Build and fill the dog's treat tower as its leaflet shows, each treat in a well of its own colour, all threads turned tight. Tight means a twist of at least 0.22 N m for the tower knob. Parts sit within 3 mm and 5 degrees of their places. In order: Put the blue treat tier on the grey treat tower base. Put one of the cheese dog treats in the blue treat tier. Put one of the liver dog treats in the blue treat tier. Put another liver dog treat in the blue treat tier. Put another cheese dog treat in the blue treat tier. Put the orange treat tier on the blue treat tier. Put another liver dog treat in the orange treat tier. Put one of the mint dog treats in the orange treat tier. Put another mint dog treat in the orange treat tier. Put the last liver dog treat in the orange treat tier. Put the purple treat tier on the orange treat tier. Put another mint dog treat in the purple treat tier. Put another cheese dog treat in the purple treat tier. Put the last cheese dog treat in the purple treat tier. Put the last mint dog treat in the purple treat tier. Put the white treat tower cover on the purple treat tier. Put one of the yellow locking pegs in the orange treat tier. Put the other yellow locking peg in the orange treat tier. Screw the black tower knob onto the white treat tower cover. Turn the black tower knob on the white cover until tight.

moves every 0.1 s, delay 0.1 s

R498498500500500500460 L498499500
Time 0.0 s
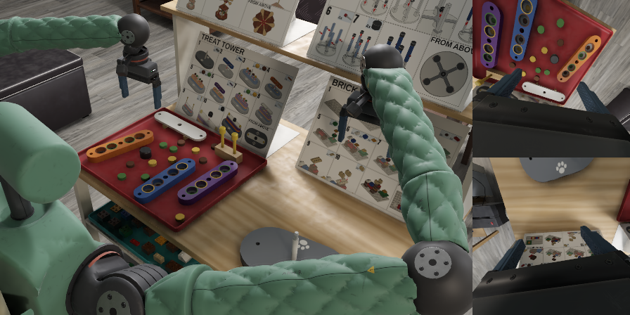C538 R581682495500600500414500552110e577652371 L435696569500600500414500552110e311659582

R492501502500500500460 L492499502
R482505505500501500460 L481499505
R469510510500501500463 L466499509
R456515514500501500500e499490517 L452498513
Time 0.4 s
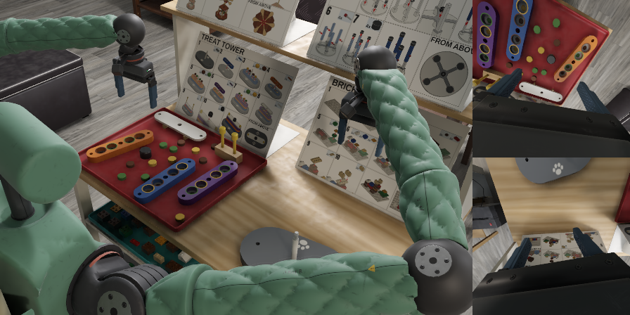C538 R577684497500600500415500552072e578652372 L430696570499600500414500552110e307660581

R449518516500502500500e498487521 L444498516
R448518517e498487524 L444499516
R448521517500502500500e498487528 L444499516
R448520517500502500500e499489531 L445499516
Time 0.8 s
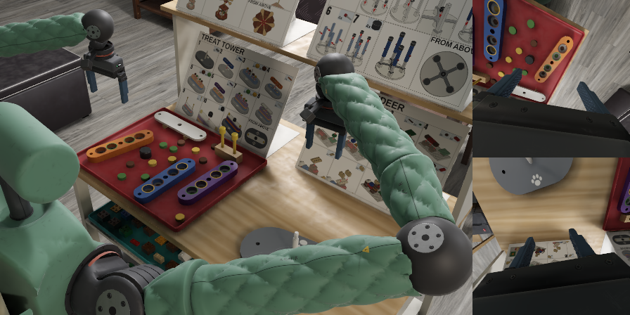C538 R556692504500600500416500554068e577647378 L407696577500600500414500552110e287668574

R448520517500502500500e503497535 L444499516
R448520517501502501500 L444499515
R449520517501502501500 L445499515
R449519517501502501500e494486541 L445499515e466520474
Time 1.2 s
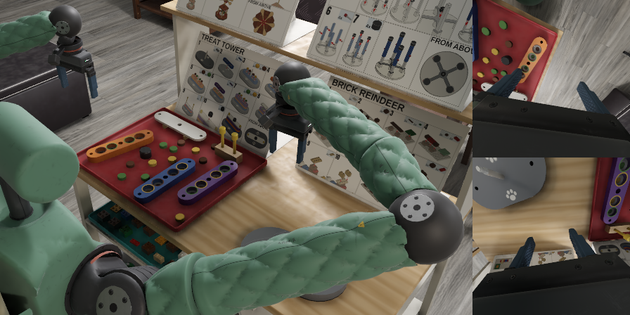C538 R534701511500600500418500557068e577645391 L384696584500600500414500552110e267678564

R448520517500502501500e491483545 L444499516
R449520517500502500500e489484546 L444498515
R450520517500502500500e488487548 L446498515
R450520516501502501500e486488549 L449498514
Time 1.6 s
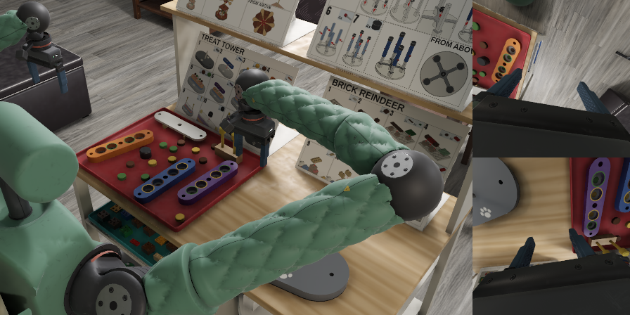C538 R511711519501600499420501559068e573638407 L359696591500600500414500552110e252687551

R450519516501502501500e485488550 L458498511
R450520516e482489553 L469498508
R451520516501502500500e479491554 L483498504
R451520516e476493555
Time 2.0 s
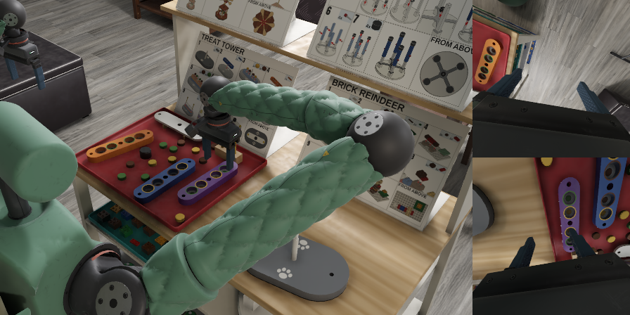C538 R490719526501600500421501561068e566631428 L343696596500600500414500552110e243695542

R449520517500502501500e473494556
R449519517500502501500e471496556
R450519516501502501500e469498555
R452518515501502500500e469500552
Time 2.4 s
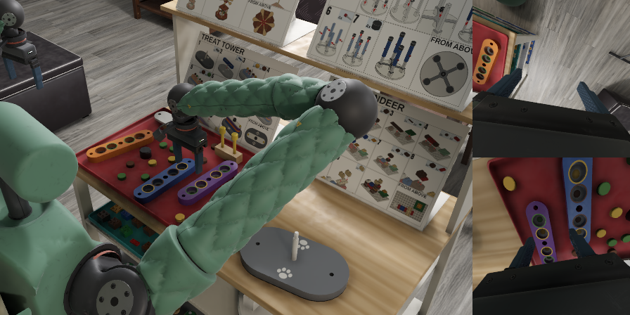C538 R468728534501600499423501564068e554628450 L342696596500600500414500552110e243695541

R459516513e472502545
R471511510501501501500e479503532
R485504504
R494501500
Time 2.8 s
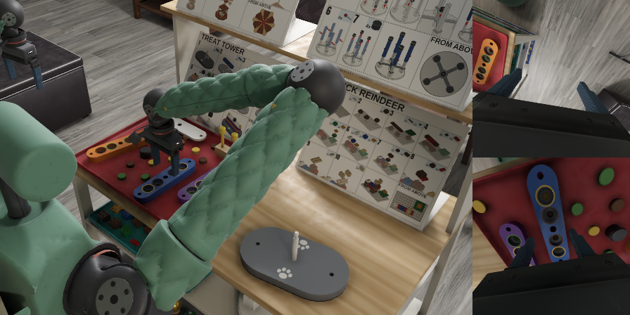C538 R453735539500600500425500566068e543627466 L342696596500600500414500552110e243695541

hold
R500499499500500500500
hold
hold
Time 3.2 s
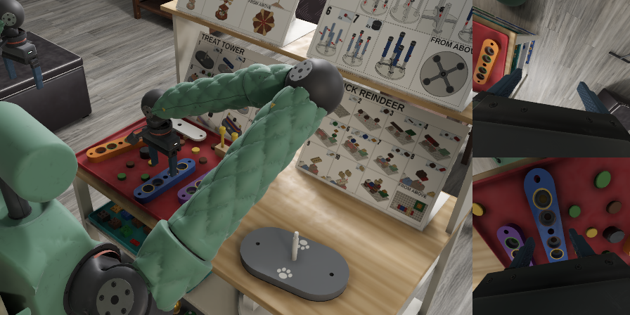C538 R452735539500600500425500566068e542627468 L342696596500600500414500552110e243695541

R501498499
R501497498 L501497498
L501496497
L500497498
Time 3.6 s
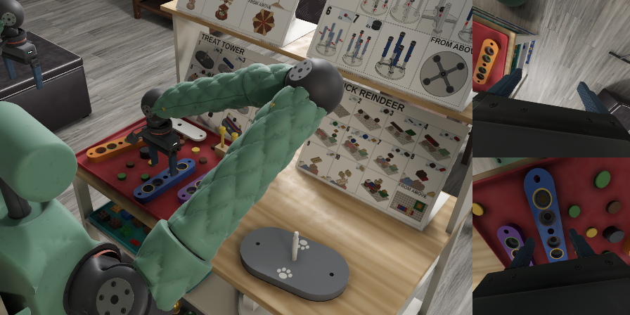C538 R452735539500600500425500566068e542627468 L342696596500600500414500552110e243695541

hold
hold
R501509499
R502519499
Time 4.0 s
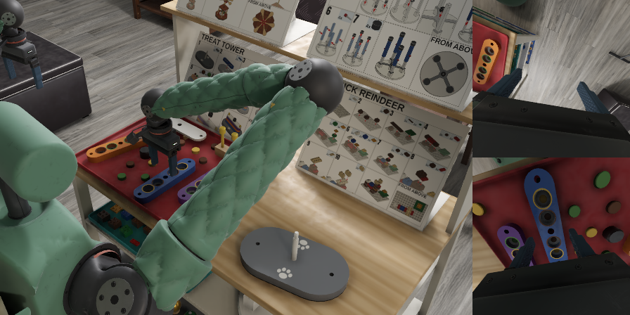C538 R452735539500600500425500566068e542627468 L342696596500600500414500552110e243695541

R502523499
R501518499e497509513
R500510498
hold
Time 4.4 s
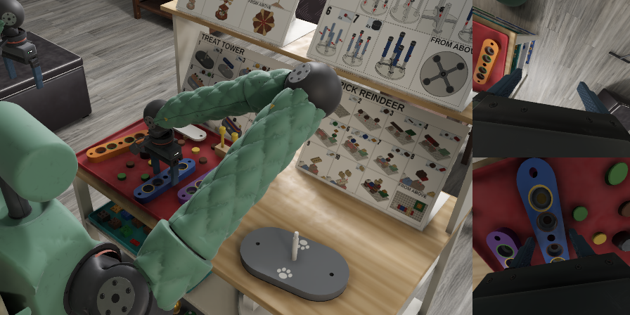C538 R452744539500600500425500566068e542630471 L343696596500600500414500552110e243695542

hold
R501499499500500500472
hold
hold
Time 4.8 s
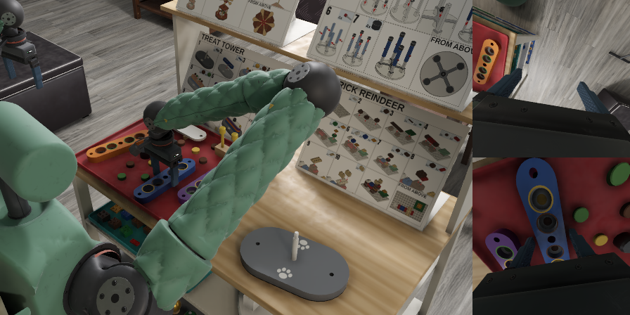C538 R452745539500600500425500566068e542630472 L342696596500600500414500552110e243695541

hold
hold
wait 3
R501487498
R504475495500501500500
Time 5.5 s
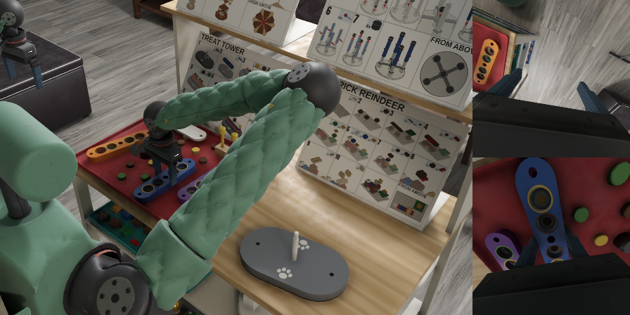C538 R452745539500600500424500566054e542631472 L342696596500600500414500552110e243695541

R514467486500506500500e509488475
R525466476500511500500e515485462
R534468469500515500500e521486452
R537475466500517500500e522491450
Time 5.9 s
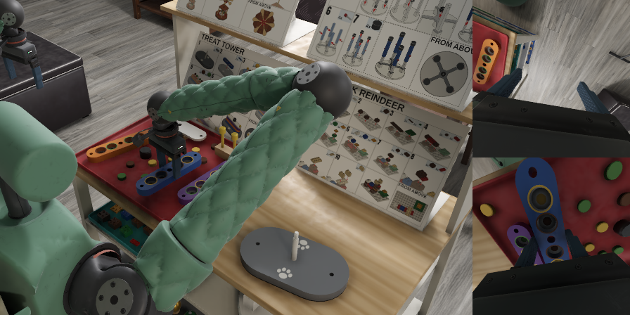C538 R458733534500600500430500572054e546625459 L342696596500600500414500552110e243695542

R541479463500519500500e523494445
R541483463500518500500e522498446
R541485462499518500500e521501445
R541487462499519500500e519504444
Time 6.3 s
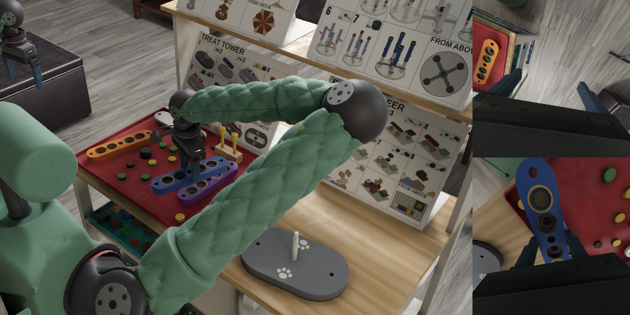C538 R475724520500600501451499587054e557622435 L342696596500600500414500552110e243695541

R541487462500519499500e517508443
R542487462500519499500e517511441
R542488461499518499500e516515441
R542488462499519500500e514518441
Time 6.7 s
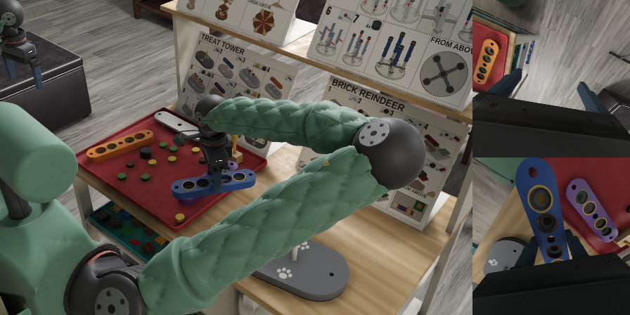C538 R492719504500600501477499597054e565625407 L342696596500600500414500552110e243695541

R543488461500519500500e511523439
R543488461500519499500e511528439
R542489462499519499500e509532444
R542490462499519500500e508537445
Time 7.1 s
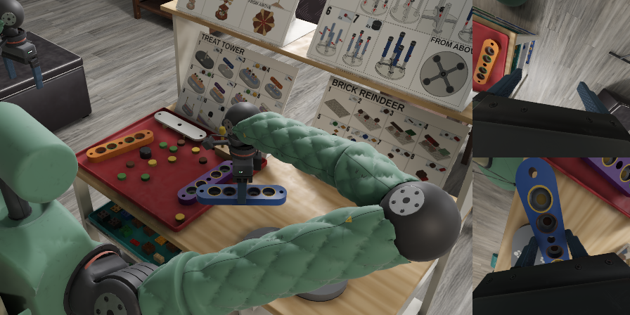C538 R510714488500600501504499600054e571636379 L342696596500600500414500552110e243695541

R543491461499519500500e507544445
R543492461500519499500
R540496464500518499500e509562459
R537500467499516499500e511570469
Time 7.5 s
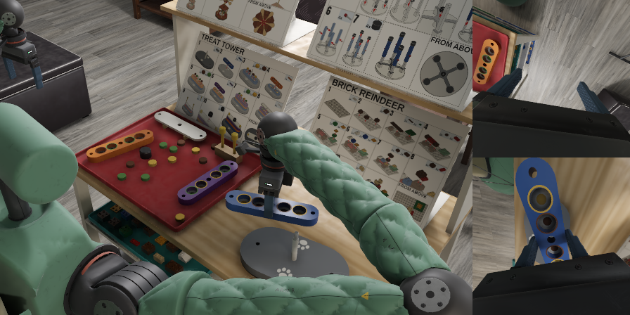C538 R528711472499600501531500595054e574656354 L342696596500600500414500552110e243695541

R529506474499512499500e508560481
R519510483499508499500e505542489
R509507492499505500500
R502502497
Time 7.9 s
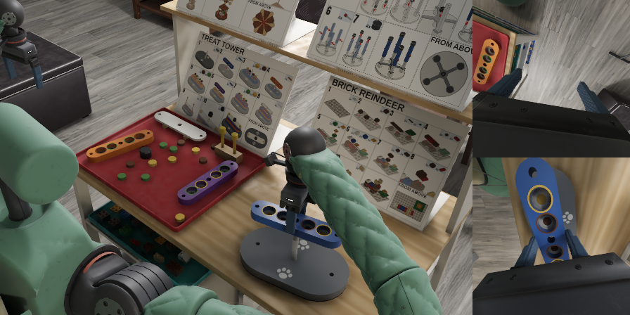C538 R540713462500600500548500588054e577682344 L343696596500600500414500552110e243695541

hold
hold
R500507500
R500516501e503508503
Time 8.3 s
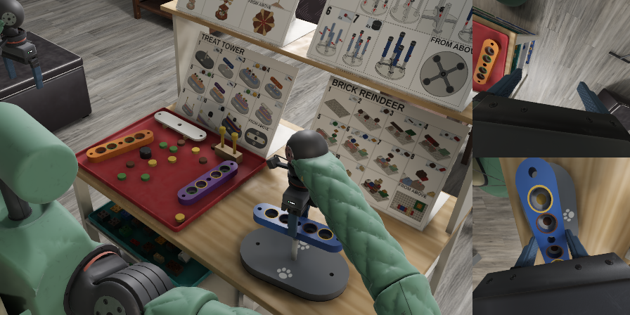C538 R540714461500600499549501587054e577683343 L342696596500600500414500552110e243695541

R500523501e504514503
R500526499
R500527498
R500528498
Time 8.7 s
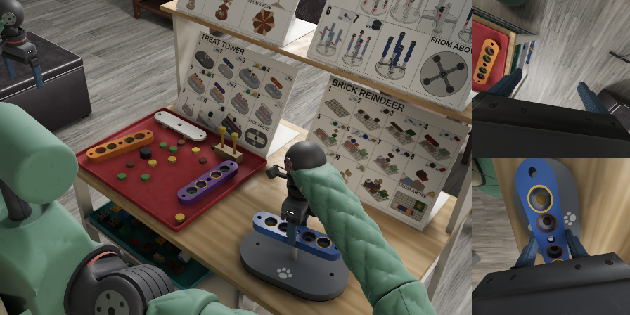C538 R540723462500600499549501587054e578689344 L343696596500600500414500552110e243695541

R500527499
R499526499
R499521499
R500513499
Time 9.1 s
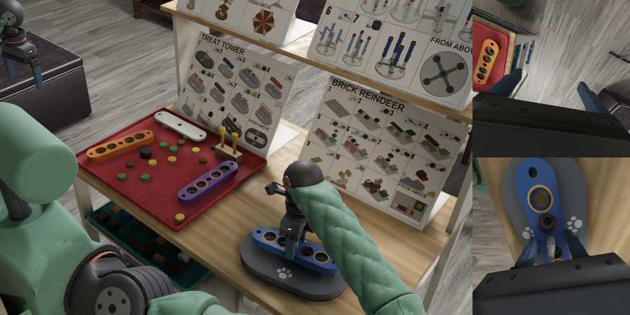C538 R540736462500600499549501587054e578693342 L342696596500600500414500552110e243695541

R500506499e502505502
Re502504502
hold
hold
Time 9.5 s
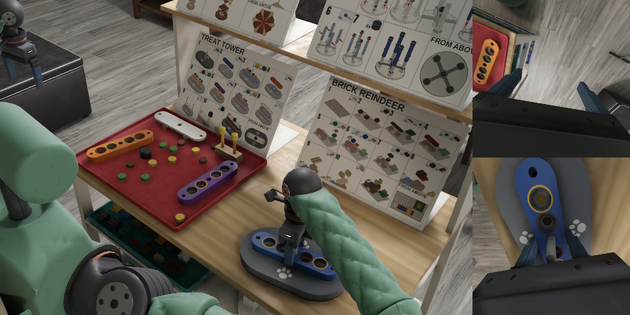C538 R540740462500600500549500587054e578696342 L342696596500600500414500552110e243695541

R500499499500500500510
R500499499500500500509
hold
hold
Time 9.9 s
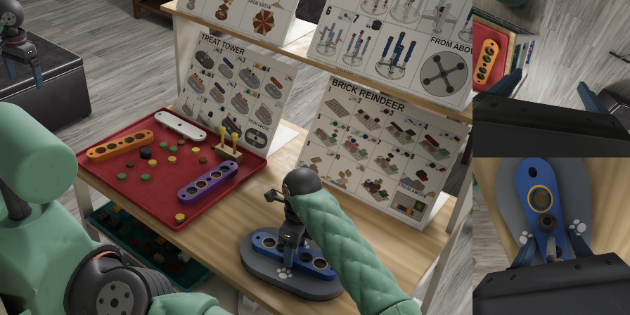C538 R540740462500600500549500587064e578696342 L342696596500600500414500552110e243695541

R500498499
R499491500
R495483502
R482481509
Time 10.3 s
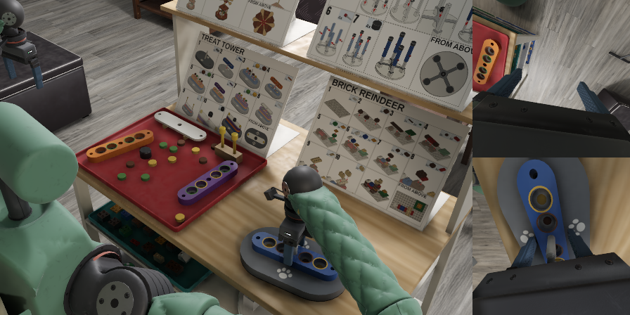C538 R540737462500600500549500587063e578695342 L343696596500600500414500552110e243695541

R468484516500500500471e510465532
R457489522e511456545
R453493524e509454552
R451498524e506453558
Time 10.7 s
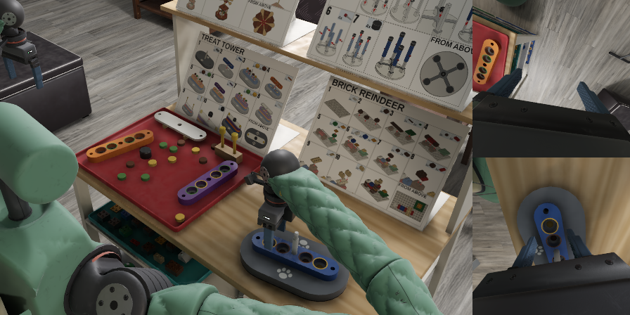C538 R525732470500600500549500587049e582683354 L342696596499600500414500552110e243695541

R451499524
R450501524
R451502525e497462569
R451503525e492462570
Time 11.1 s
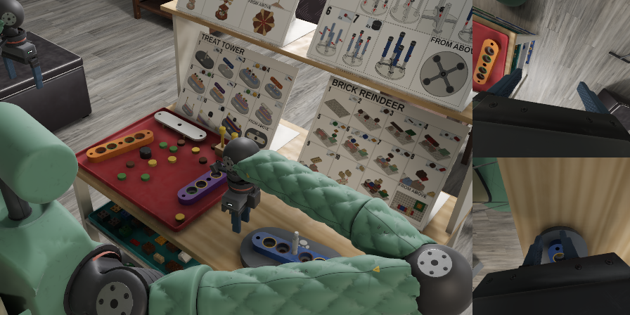C538 R505732480501600499550500587034e583664379 L342696596500600500414500552110e243695541

R450503525e488465573
R452503524e485472571
R452504524e481475572
R453505524e478479570
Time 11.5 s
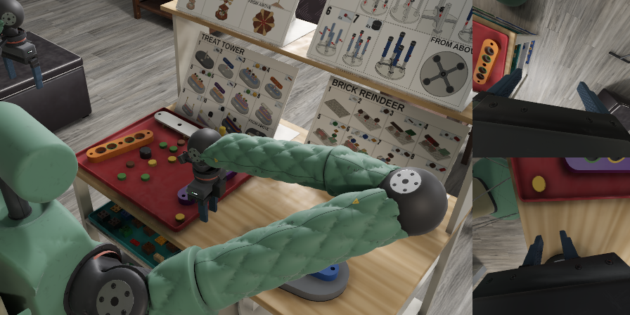C538 R484734491501600499549500587034e578648409 L342696596500600500414500552110e243695541

R457506522e477484565
R467507516
R479507510
R491504504
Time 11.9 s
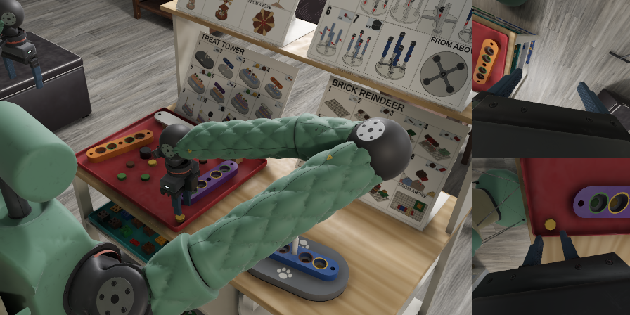C538 R468737499500600499550501587034e569640435 L342696596500600500414500552110e243695541

hold
hold
hold
R499507500
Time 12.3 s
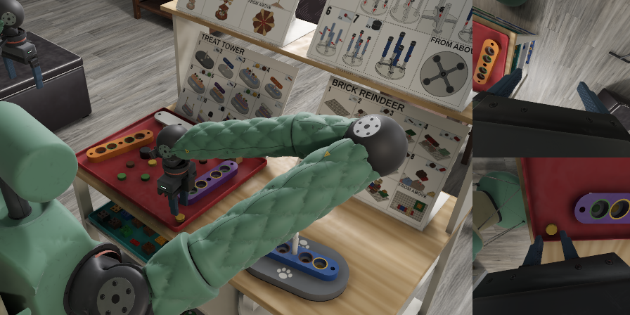C538 R466738500500600500549500587034e568640438 L342696595500600500414500552110e243695541

R499516501
R500518500
R501516499e499507511
R501509498e498503507
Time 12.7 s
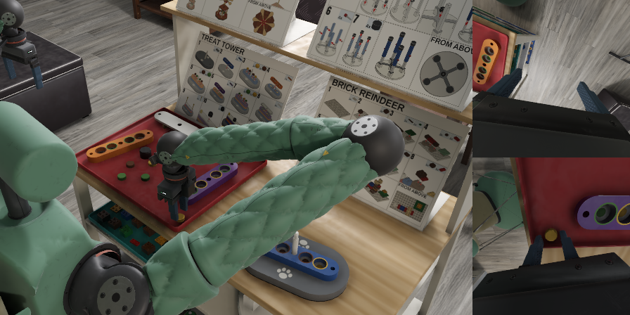C538 R466744501500600499549501587034e568643442 L342696596500600500414500552110e243695541

Re499502504
hold
R500499499500500500485
hold
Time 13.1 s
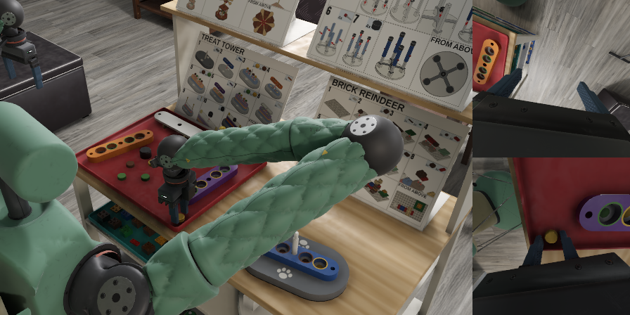C538 R466746501500600500549500587034e568643443 L342696596500600500414500552110e243695541

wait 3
R500499499500500500494
hold
hold
R501487498
R502474497
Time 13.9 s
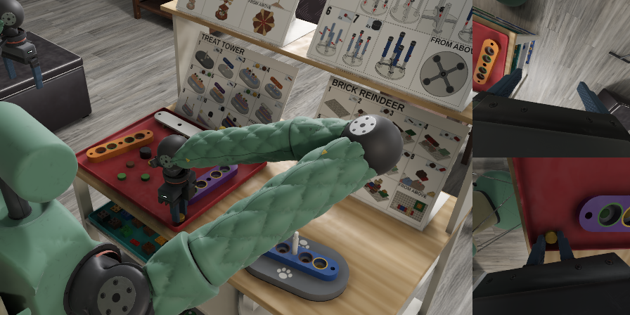C538 R466746501500600499549501587025e568643443 L342696596500600500414500552110e243695541

R508461494
R516454491e506488462
R525455485
R534460480
